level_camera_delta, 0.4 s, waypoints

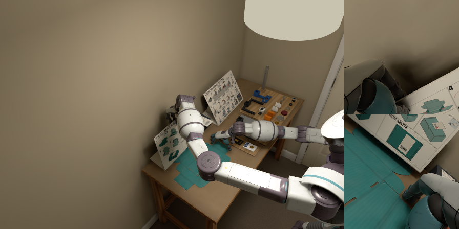R 245 1485 1287, 1 100 4, -84 -1 55, 119, tips 21 -16 151, 30 129 154, 6 131 154. L -75 1184 1255, 6 100 -4, 81 -7 -58, 0, tips 22 -47 153, 32 -63 155, 6 -65 154. Base. Camera 1493, -5 66 75, 100 8 0

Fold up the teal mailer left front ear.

R505505494500499500500t500502501i500502500m500501500 L500499501t506466484i496520491m500510496 B500500500
